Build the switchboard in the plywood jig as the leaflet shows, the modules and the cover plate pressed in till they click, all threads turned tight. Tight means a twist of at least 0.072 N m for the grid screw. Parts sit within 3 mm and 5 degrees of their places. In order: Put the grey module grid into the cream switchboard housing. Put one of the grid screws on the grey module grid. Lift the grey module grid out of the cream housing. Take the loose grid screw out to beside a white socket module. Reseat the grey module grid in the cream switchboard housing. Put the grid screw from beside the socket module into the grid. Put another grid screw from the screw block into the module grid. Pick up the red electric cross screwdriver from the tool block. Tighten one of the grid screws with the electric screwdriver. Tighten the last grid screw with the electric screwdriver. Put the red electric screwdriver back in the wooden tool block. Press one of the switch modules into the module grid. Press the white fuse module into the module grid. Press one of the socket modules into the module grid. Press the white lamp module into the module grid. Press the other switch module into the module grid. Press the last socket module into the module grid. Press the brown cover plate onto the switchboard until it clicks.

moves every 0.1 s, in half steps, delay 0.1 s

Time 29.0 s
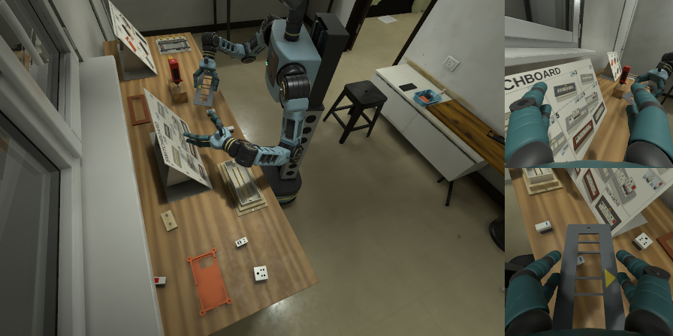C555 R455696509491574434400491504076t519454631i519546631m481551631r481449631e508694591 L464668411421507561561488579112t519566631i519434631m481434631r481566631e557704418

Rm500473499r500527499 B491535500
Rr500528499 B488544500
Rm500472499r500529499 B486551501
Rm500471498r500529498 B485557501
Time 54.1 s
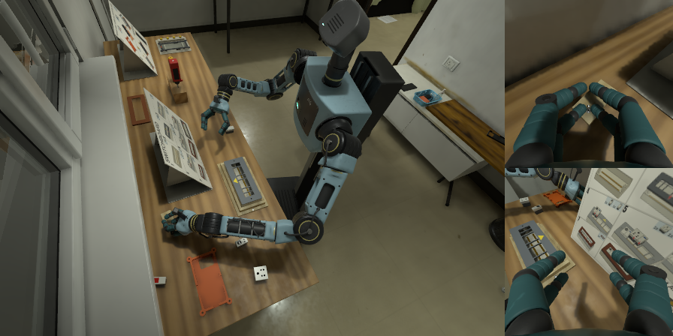C555 R471696436475555420404499529063t519460631i519540631m481540631r481460631e543699517 L439723339421557525530500595000t519507631i519490631m481489632r481510632e558681321

Lt500498499i500503499m500506498r500494498
Lt500497498i500504498m500509497r500492497
hold
Lm500508497
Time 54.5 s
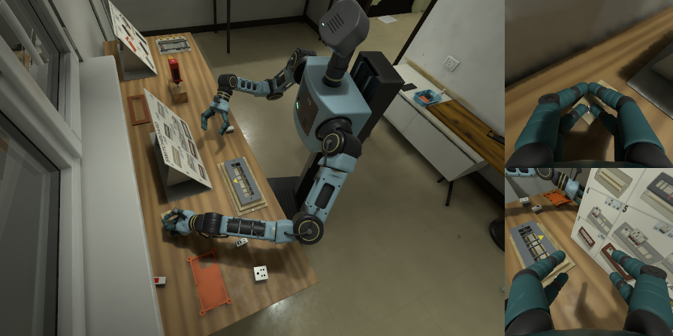C555 R471696437475555420404499529063t519460631i519540631m481540631r481460631e543699517 L439723339421557525530500595000t519506631i519492631m481490632r481510632e558681321

Li500504498
L502502502500500498500
L502502502499500494500
L500500502497500490500
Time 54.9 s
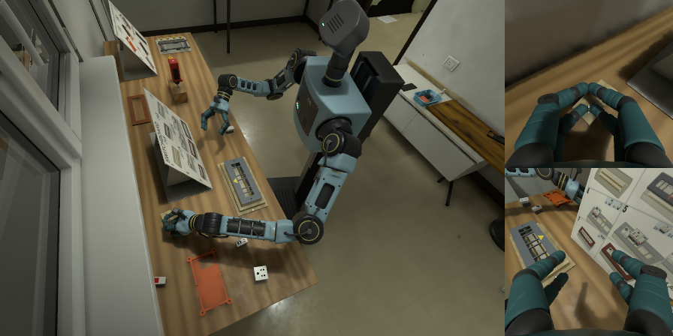C555 R471696436475555420404499529063t519460631i519540631m481540631r481460631e543699517 L439723339421557525530500595000t519505630i519493631m481490632r481510631e558681321

L497500504496500485500
L497500504496500485500
L497500504496500485500
L498500502496500483500
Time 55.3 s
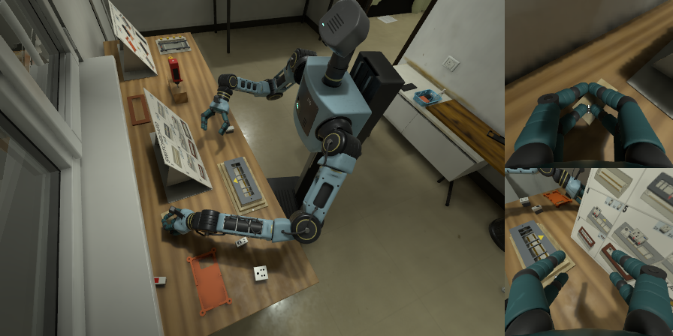C555 R471696436475555420404499529063t519460631i519540631m481540631r481460631e543699517 L438723339426563523530500595000t519505630i519493631m481490632r481510631e555680322

L498500502494500483500
L498498502494500483500
L498498502494500485500i500503498
L496498501496500485500t500498499
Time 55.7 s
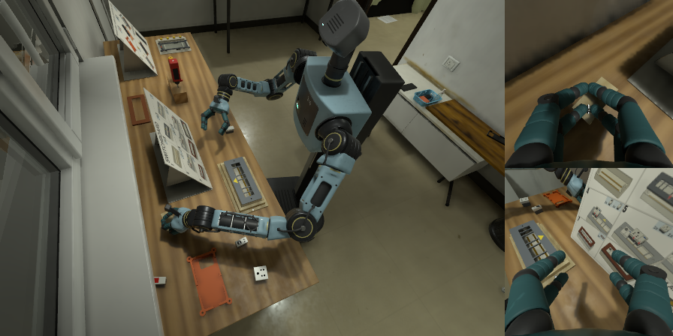C555 R471696437475555420404499529063t519460631i519540631m481540631r481460631e543699517 L438723339432570521530500595000t519505630i519493631m481491632r481509631e552678323

L496498501496500485500
L495498503496500485500
L497498504496500485500
L497498504494500485500
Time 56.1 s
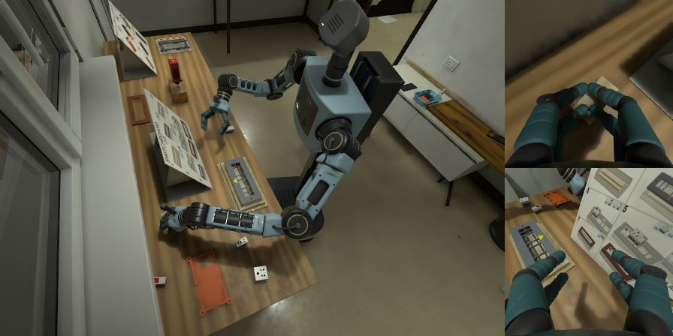C555 R471696436475555420404499529063t519460631i519540631m481540631r481460631e543699517 L437723340438576520530500595000t519505630i519492630m481492631r481508631e548677324

L498498502494500485500
L495498503494500485500
L498498502496500483500
L496496501496500483500r500497499
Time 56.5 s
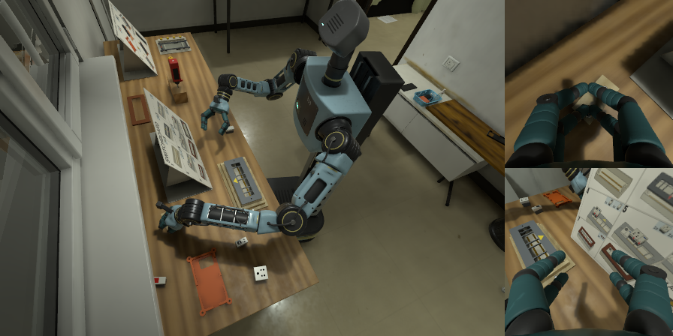C555 R471696436475555420404499529063t519460631i519540631m481540631r481460631e543699517 L436724340445582517530500595000t519505630i519492630m481494630r481507630e544675326

L497498504496500485500
L498498502494500485500
L497498504494500485500
L498498502494500485500
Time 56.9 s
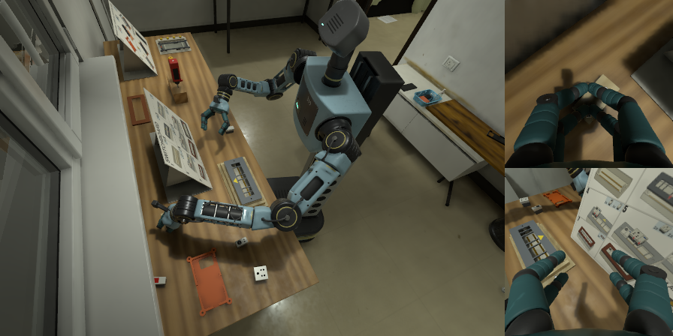C555 R471696436475555420404499529063t519460631i519540631m481540631r481460631e543699517 L436724340453587515530500595000t519505630i519492630m481494630r481507630e539673328

L498498502494500485500
L498498502494500485500
L497500504494500483500
L495498503496500485500
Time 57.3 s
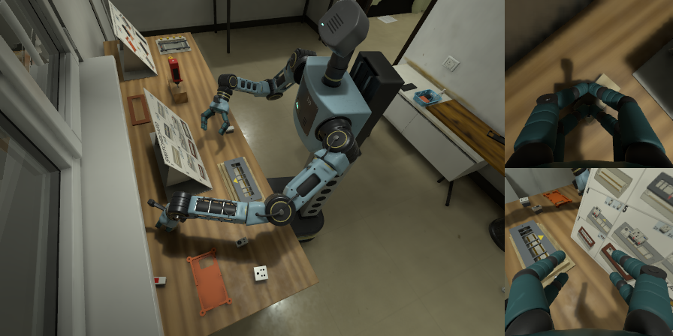C555 R471696436475555420404499529063t519460631i519540631m481540631r481460631e543699517 L435724340461591513530500595000t519505630i519492630m481494630r481507630e534671332

L497500504494500485500
L498500502494498485500
L498498502494498485500
L498498502494500485500m500503499
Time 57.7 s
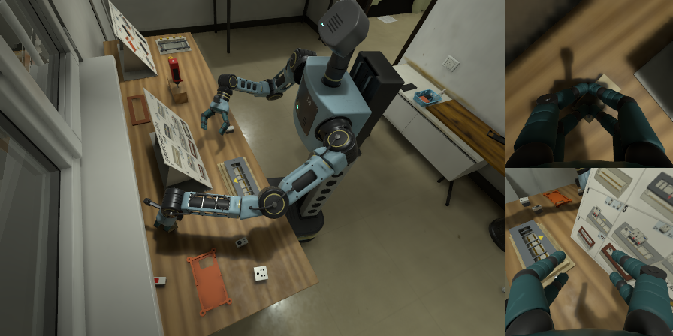C555 R471696436475555420404499529063t519460631i519540631m481540631r481460631e543699517 L434724340469594510530500595000t519505630i519492630m481494630r481507630e529668336

L498500502494500485500
L497500504496500483500
L497500504496500485500
L499498504496500485500
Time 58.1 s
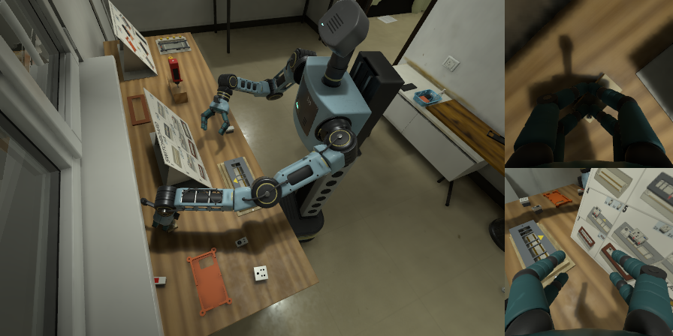C555 R471696436475555420404499529063t519460631i519540631m481540631r481460631e543699517 L434725340477597508530499595000t519505630i519492630m481494631r481507630e523664343

L504496503495500489500
hold
hold
hold
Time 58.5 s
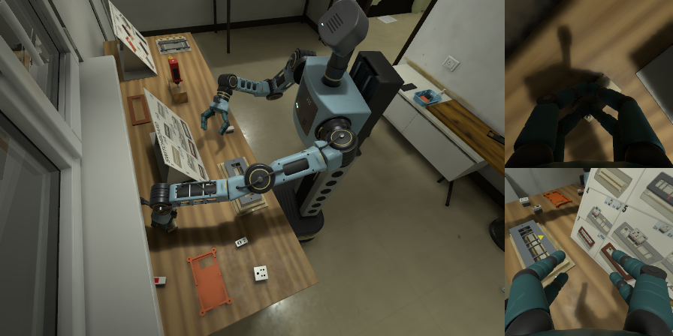C555 R471696437475555420404499529063t519460631i519540631m481540631r481460631e543699517 L433725341483598506530499595000t519505630i519492630m481494631r481507630e518658351

L504498501498500500500
hold
hold
hold
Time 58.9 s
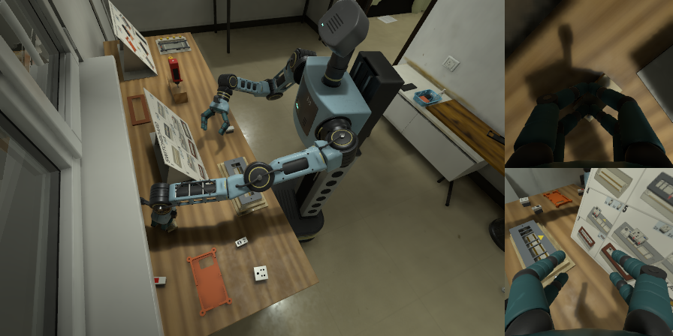C555 R471696437475555420404499529063t519460631i519540631m481540631r481460631e543699517 L433725340483598505530500595000t519505630i519492630m481494631r481507630e517657352

hold
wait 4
L506500501
L506502501e490492517
L506504501e487488522
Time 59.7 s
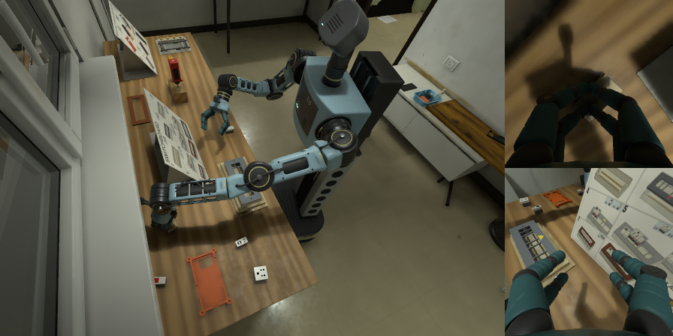C555 R471696437475555420404499529063t519460631i519540631m481540631r481460631e543699517 L433725340483598505530500595000t519505630i519492630m481494631r481507630e517657352

L506504503e489484525
Le494490517
Li500503499
hold
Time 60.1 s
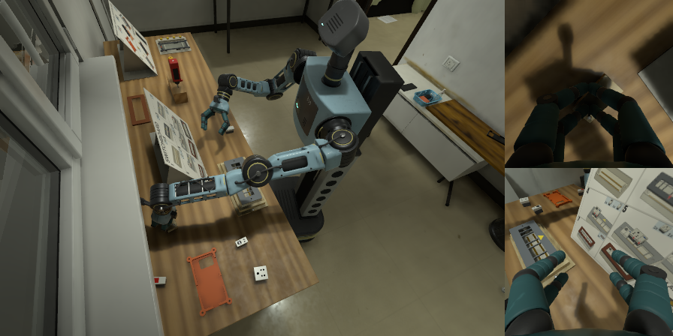C555 R471696437475555420404499529063t519460631i519540631m481540631r481460631e543699517 L433725341483598505530500595000t519505630i519492630m481494631r481507630e515655356

L506500501
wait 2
Lt500500499i500502499m500502499r500498499
Lt500505501i500498500m500498500r500502500
Lt500510501i500493501m500492501r500508501
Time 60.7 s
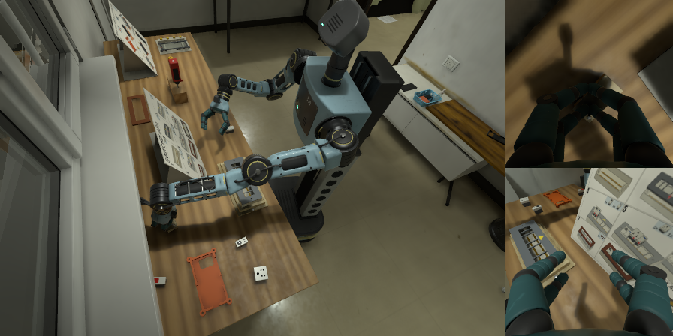C555 R471696437475555420404499529063t519460631i519540631m481540631r481460631e543699517 L433725341484599505530500595000t519505630i519492630m481494631r481507630e515654356

Lt500510501i500491501m500490501r500509501
Lm500490501r500509501
Li500496500m500491501r500508501
Li500499500m500493501r500507501
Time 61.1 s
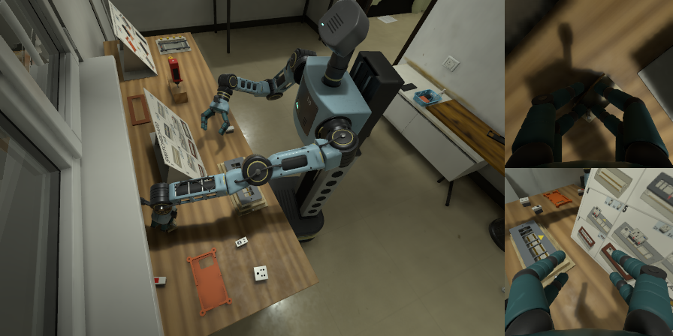C555 R471696437475555420404499529063t519460631i519540631m481540631r481460631e543699517 L433725341484599505530500595015t519516631i519485631m481487631r481513631e515654356

Lm500494501
hold
hold
L504486501m500497500e513520465
L504472501m500498500
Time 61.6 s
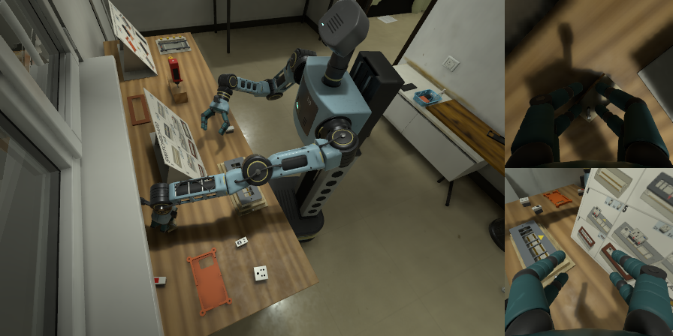C555 R471696437475555420404499529063t519460631i519540631m481540631r481460631e543699517 L433725341484599505530500595017t519517631i519484631m481482631r481517631e515654356

L508474501m500501500r500499500
Lm500503500r500497500
L508492501m500504500
hold
